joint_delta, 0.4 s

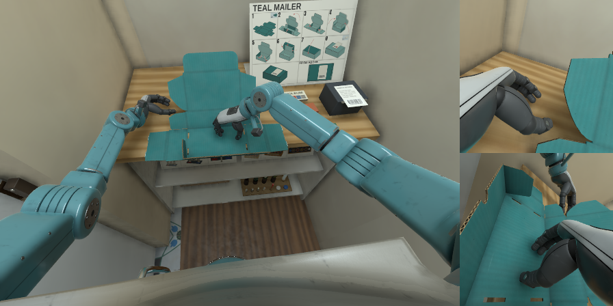R joints 50 18 -49 72 58 -60 -31, 552 -66 858, 4 -2 -100, 46 89 0, 47, tips 15 16 125, 21 77 126, 4 78 125. L joints 46 8 -16 42 64 -25 16, 702 142 879, 34 -78 -53, -92 -40 0, 44, tips 15 -17 124, 21 -76 125, 4 -76 125. Torso joints 352. Base. Head -8 57. Camera 121 -10 1395, 55 -8 -83, -14 -99 0

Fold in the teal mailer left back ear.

R500494492481491499498503t500500500i500505501m500500500 L447497593497776387206500t500500500i500500500m500500500 B500500500 E501500
